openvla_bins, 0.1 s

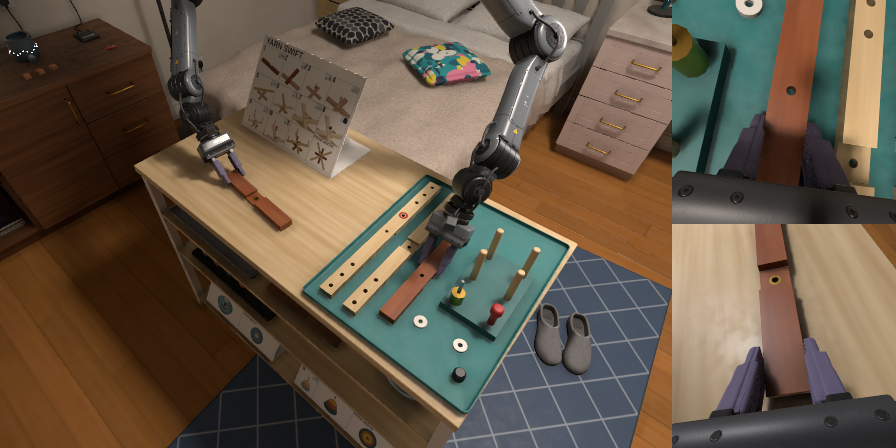R -300 -140 1224, 50 86 12, -74 50 -45, 41. L 232 96 1001, -34 87 35, -76 -48 45, 39. Base. Camera 825, 0 -68 -74

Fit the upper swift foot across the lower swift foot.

128 128 128 128 128 128 80 128 128 128 128 128 128 80 128 128 128
